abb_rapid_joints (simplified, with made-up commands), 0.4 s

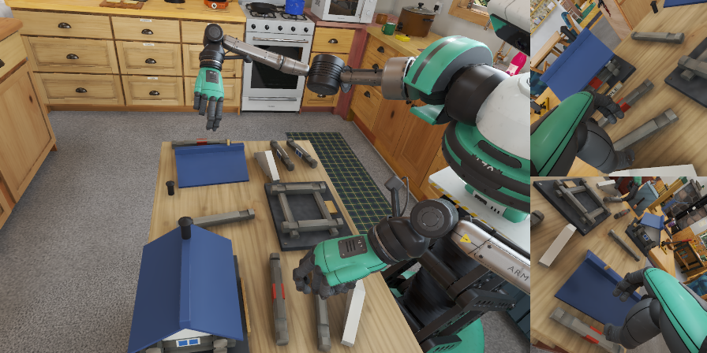R joints 69 59 -22 54 94 -100 -93, 558 -503 849, 16 0 -99, 21 98 3, 43, tips 15 18 124, 23 76 125, 7 76 125, -10 40 66, -22 39 60. L joints 90 44 -81 117 52 -67 49, 522 38 806, 0 -1 -100, -89 46 0, 49, tips 15 -14 124, 24 -79 125, 6 -78 125, -10 -40 66, -21 -39 60. Torso joints 140. Base. Camera 798 275 1280, -39 -70 -60, -90 42 10
T_ROB_R: MoveAbsJ [68.6,59.3,-21.8,53.6,94.0,-100.4,-93.3], v10, fine, tool0;
T_ROB_R: g_MoveTo 42.9;
T_ROB_R: Set_thumb [14.9,17.8,124.0];
T_ROB_R: Set_index [23.4,75.9,125.4];
T_ROB_R: Set_middle [6.6,75.5,125.1];
T_ROB_R: Set_ring [-9.5,40.2,65.5];
T_ROB_R: Set_little [-21.7,39.0,59.6];
T_ROB_L: MoveAbsJ [90.0,44.3,-81.2,117.5,52.3,-67.1,49.4], v10, fine, tool0;
T_ROB_L: g_MoveTo 49.1;
T_ROB_L: Set_thumb [15.1,-14.5,124.2];
T_ROB_L: Set_index [23.9,-78.8,125.3];
T_ROB_L: Set_middle [5.8,-78.4,125.3];
T_ROB_L: Set_ring [-9.8,-40.1,66.1];
T_ROB_L: Set_little [-21.4,-39.0,59.6];
Set_torso [140.1];
Set_base [0.0,0.0,0.0];

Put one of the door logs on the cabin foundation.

T_ROB_R: MoveAbsJ [77.3,52.4,-26.6,33.4,85.6,-98.6,-107.0], v300, fine, tool0;
T_ROB_R: g_MoveTo 42.5;
T_ROB_R: Set_thumb [15.0,17.9,124.0];
T_ROB_R: Set_ring [-9.5,40.1,65.1];
T_ROB_R: Set_little [-21.6,39.1,59.7];
T_ROB_L: MoveAbsJ [90.0,44.3,-81.2,117.5,52.4,-67.1,49.3], v10, fine, tool0;
T_ROB_L: g_MoveTo 49.4;
T_ROB_L: Set_thumb [15.3,-14.1,124.3];
T_ROB_L: Set_index [23.9,-78.7,125.4];
T_ROB_L: Set_middle [5.8,-78.6,125.4];
T_ROB_L: Set_ring [-9.9,-40.2,66.8];
T_ROB_L: Set_little [-21.1,-39.2,60.1];
